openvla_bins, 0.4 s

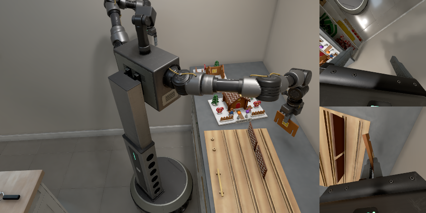R 705 74 1286, 10 73 67, 90 -35 25, 6. L -70 -514 1846, 10 73 67, -67 -45 59, 110. Base. Camera 1189, -10 -73 -67

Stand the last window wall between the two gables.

128 128 128 128 128 128 9 128 128 128 128 128 128 255 128 128 170
